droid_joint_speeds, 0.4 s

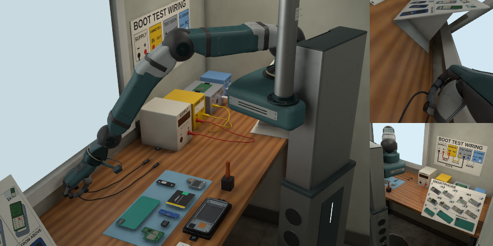R joints -60 79 66 -7 -25, 409 610 877, 28 -2 -96, 17 98 3, 0, tips 18 38 107, 19 51 107, 7 44 65. Torso joints 835. Base. Camera -763 1199 1755, 66 -61 -45, -69 -72 -4

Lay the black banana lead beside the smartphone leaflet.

[0.07, -0.78, 0.89, -0.22, 0.00, 1.00, 0.002, 0.018, -0.012, 0.004, -0.015, -0.012, 0.000, 0.003, -0.002, 0.000, 0.000, 0.000, 0.000]
